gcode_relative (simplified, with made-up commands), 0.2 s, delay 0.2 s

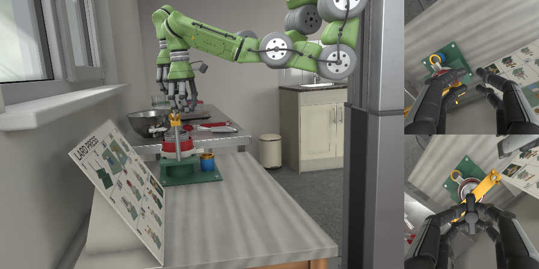R 611 -13 330, 0 0 -100, 60 80 0, 9, tips 18 -13 145, 18 12 146, -18 13 146, -18 -12 146. L 555 139 279, -1 0 -100, 37 93 0, 15, tips 19 15 147, 18 -16 146, -18 -16 146, -18 16 146. Base. Camera 445 1137 399, 6 -98 -21, -100 -4 -7

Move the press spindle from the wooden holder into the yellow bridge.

T1 G91 G1 X0.0 Y0.0 Z0.0 A0.0 B-0.1 C-1.3 S13.3
T1 M100 (thumb) 0.1 -1.7 -0.4
T1 M100 (index) 0.0 2.7 -1.4
T1 M100 (middle) 0.0 2.4 -1.1
T1 M100 (ring) 0.0 -2.8 -1.2
T2 G91 G1 X0.0 Y0.0 Z0.0 A0.0 B0.0 C0.0 S15.4
